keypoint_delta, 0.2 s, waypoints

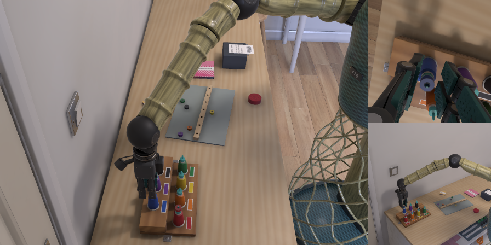R -105 950 771, 0 100 0, 5 0 100, 28. Base. Camera 1080, 0 67 75, 100 0 0

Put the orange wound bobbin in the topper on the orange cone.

R501482502500501499500501499 B500500500
